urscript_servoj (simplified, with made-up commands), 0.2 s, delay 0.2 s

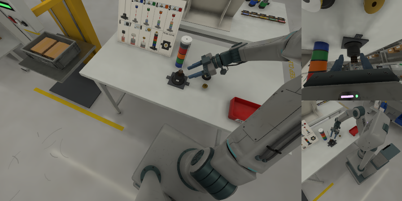R joints 11 34 27 106 38 64 51, 464 237 855, -36 68 -64, -87 -49 -1, 52. Torso joints 372. Base. Head 33 63. Camera -24 184 1363, 38 25 -89, 54 -84 0
servoj([0.1871, 0.5871, 0.4738, 1.8555, 0.6646, 1.1096, 0.8921])
rq_move(135)
set_torso([0.372])
set_base([0.000, 0.000, 0.0000])
set_head([0.5748, 1.0969])

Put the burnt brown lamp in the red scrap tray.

servoj([0.1314, 0.5541, 0.5114, 1.9286, 0.7209, 1.0273, 0.9093])
set_base([0.000, 0.000, 0.0001])
